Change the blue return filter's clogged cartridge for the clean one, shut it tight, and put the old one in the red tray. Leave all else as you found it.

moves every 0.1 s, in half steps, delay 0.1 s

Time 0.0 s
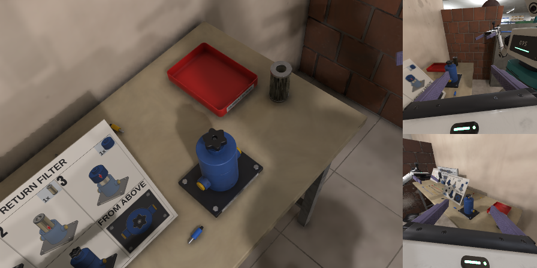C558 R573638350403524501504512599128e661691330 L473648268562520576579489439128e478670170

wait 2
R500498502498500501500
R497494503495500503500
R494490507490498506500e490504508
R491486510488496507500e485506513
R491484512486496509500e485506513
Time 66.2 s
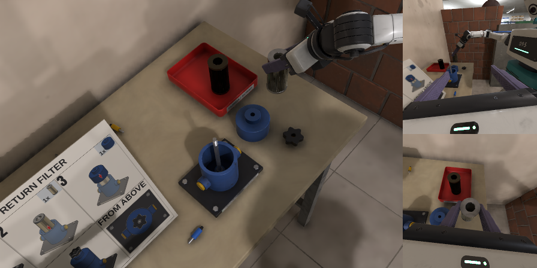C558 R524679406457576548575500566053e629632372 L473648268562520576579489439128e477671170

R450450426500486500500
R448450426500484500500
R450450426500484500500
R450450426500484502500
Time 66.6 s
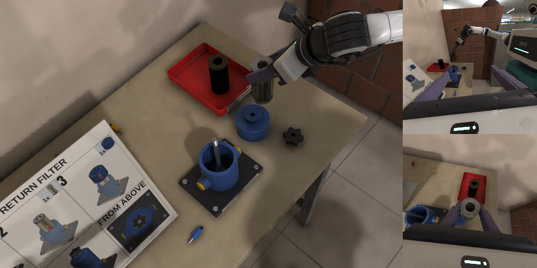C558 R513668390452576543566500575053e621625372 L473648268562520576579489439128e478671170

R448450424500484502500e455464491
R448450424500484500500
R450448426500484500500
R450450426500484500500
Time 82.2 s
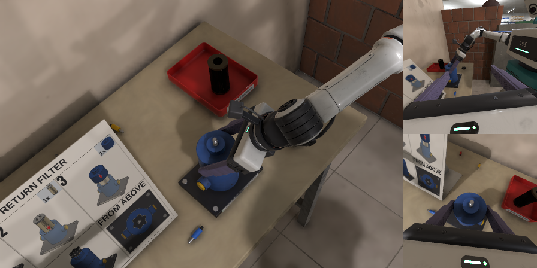C558 R486687350441577525539500592111e591625369 L473648268562520576579489439128e478671170

hold
R504494499
R512476495
R523456491500498498500
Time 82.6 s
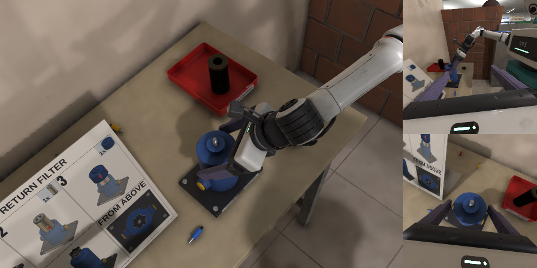C558 R487686350441577525539500592111e591625369 L473648268562520576579489439128e478671170

R531442491
R536448494501494496470
R540472503501484488500
R542496514502476482500
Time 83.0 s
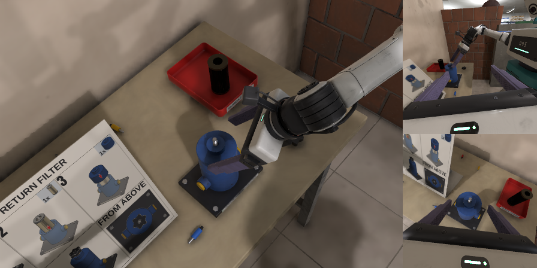C558 R494675348442578523535498594111e597621370 L473648268562520576579489439128e478671170

R539514519502472482500
R536524521502472482500
R538528523503472480500e528506504
R538528523505472481500
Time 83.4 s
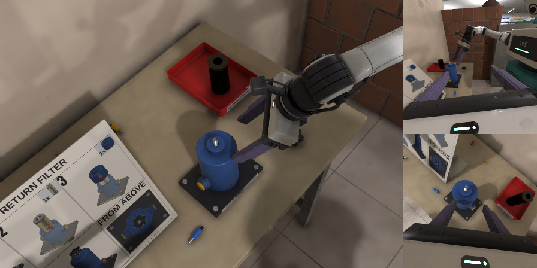C558 R502679353450586513514493599081e605622371 L473648268562520576579489439128e478671170

R538524523505472481500
R538526523503472480500
R538526523503472480500
R538526523505472481500
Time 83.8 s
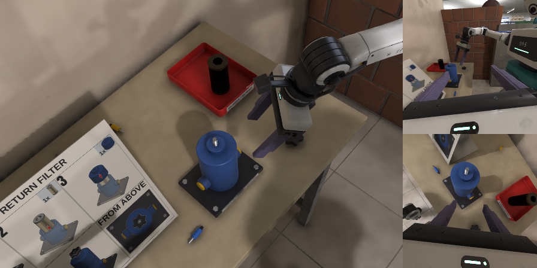C558 R511684358461592505491491599081e610624372 L473648268562520576579489439128e478671170

R540526524505472481500
R540526524503472480500
R539526526503470480500
R539524526505470481500
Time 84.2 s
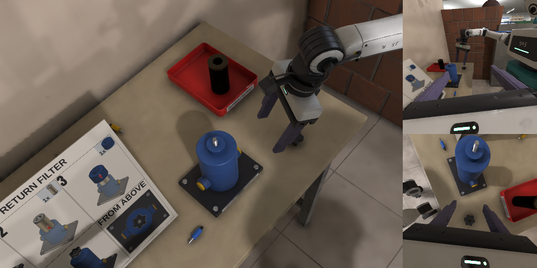C558 R521691364476597500464492593081e611627373 L473648268562520576579489439128e478671170

R539524526505472481500
R537524525505472481500
R537524525505472481500e496496499
R537524525504474482500
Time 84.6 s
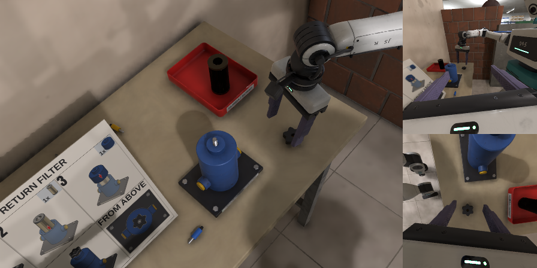C558 R529696369489599499446495584081e611628373 L473648268562520576579489439128e478671170

R532518522504478484500
R525514516501484488500
R513508507501492494500
hold
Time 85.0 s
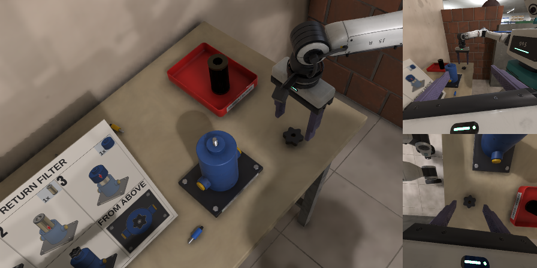C558 R535700373499600499434500575081e610628373 L473648268562520576579489439128e478671170

hold
R498498501500500500500
hold
R500500500
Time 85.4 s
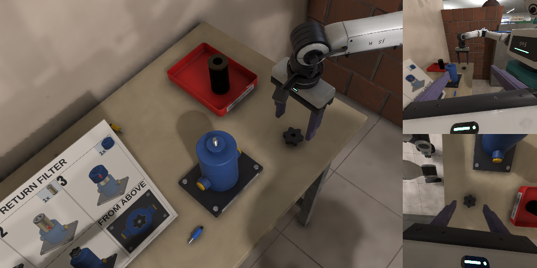C558 R535699373500600500433500575081e610628373 L473648268562520576579489439128e478671170

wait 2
R500518500500500500488
R500538500
R500548500
R500546500
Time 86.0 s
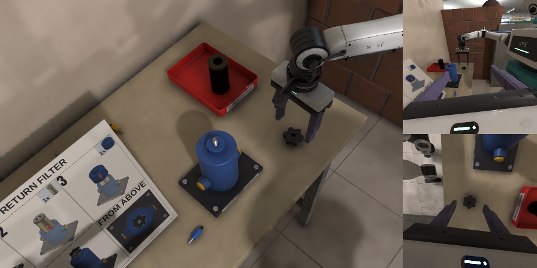C558 R535704373500600500433500575081e610629373 L473648268562520576579489439128e478671170

R500538500
R500532500
R500528500
R500524500
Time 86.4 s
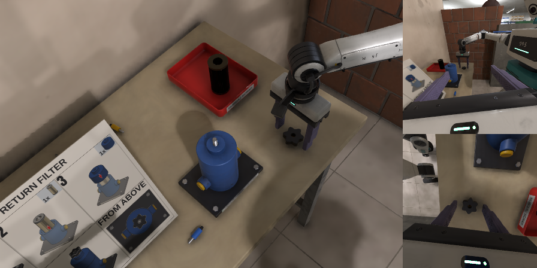C558 R535713373500600500433500575069e609633374 L473648268562520576579489439128e478671170

R500514500
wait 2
R500500500500500500460
R500500500500500500460
R500500500500500500460
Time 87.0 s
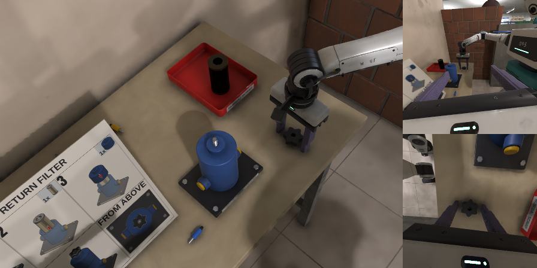C558 R535716373500600500433500575069e609634374 L473648268562520576579489439128e478671170

hold
R500500500500500500460
R500500500500500500490
R500498500500500500490
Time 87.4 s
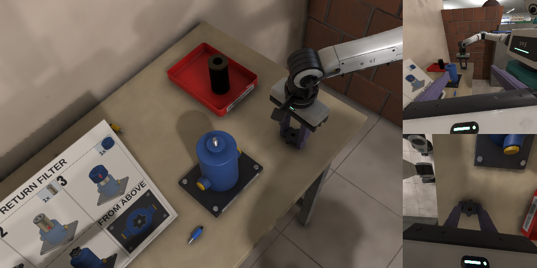C558 R535716373500600500433500575044e609634374 L473648268562520576579489439128e478671170

R500498500500500500490
hold
R500500500
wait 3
R500480500500498500500
R500458500500492500500
R498436500500480500500e503472497
R495422497500468498500
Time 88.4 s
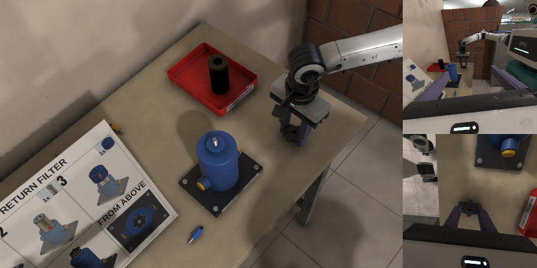C558 R535711373499600500431500573044e610633374 L473648268562520576579489439128e478671170

R491414494500464498500
R487414493500464500500
R485416492500464500500
R485416492500462498500
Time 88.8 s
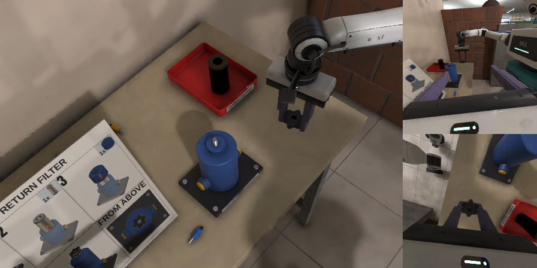C558 R533693372499600500415499552044e609626373 L473648268562520576579489439128e478671170

R482420490500462498500
R476428488500464500500
R471438485500464500500e466468486
R463446481500464500500
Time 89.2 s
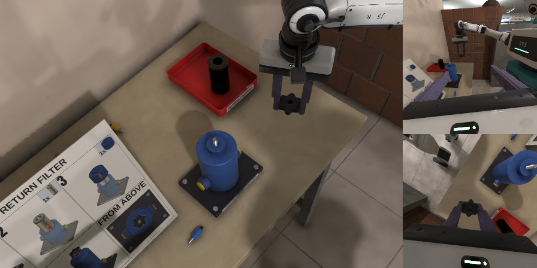C558 R529675370500600500403500526044e603620370 L473648268562520576579489439128e478671170

R456456477500464500500
R449464474500464500500
R441474470500464500500
R434484466500462500500
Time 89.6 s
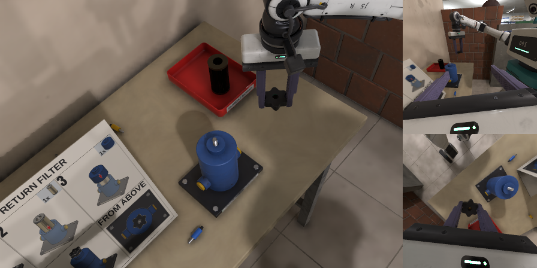C558 R519665365500600500400500497044e592614366 L473648268562520576579489439128e478671170

R429492463501462502500
R425498462501464502500
R423500461500464502500
R425502462500464500500
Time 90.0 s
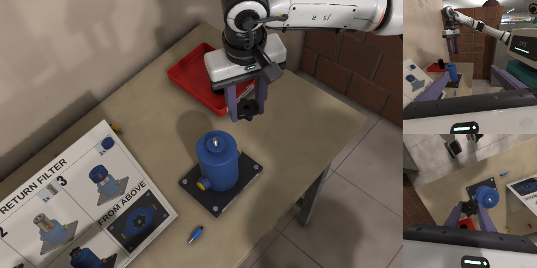C558 R504662357500600500405500469044e576613359 L473648268562520576579489439128e478671170

R439508469502468500500
R456514477501474502500
R478526489501480502500
R493534496500480502500
